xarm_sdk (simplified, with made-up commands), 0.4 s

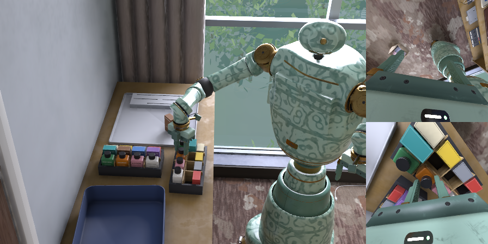R 506 -300 98, -1 0 -100, -16 99 0, 37. L 284 357 217, 0 0 -100, 0 -100 0, 110. Base. Camera 1547 914 1352, -54 -62 -57, -76 65 0
right.set_servo_cartesian([506.1, -300.0, 98.3, -180.0, -0.3, -170.6])
right.set_gripper_position(289)
left.set_servo_cartesian([284.2, 357.5, 217.0, -180.0, 0.0, 0.0])
left.set_gripper_position(850)
base.move(0.0, 0.0, 0.0)

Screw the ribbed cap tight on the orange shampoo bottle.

right.set_servo_cartesian([506.1, -300.5, 97.9, -180.0, -0.3, -136.9])
left.set_servo_cartesian([284.2, 357.4, 216.9, -180.0, 0.0, 0.0])
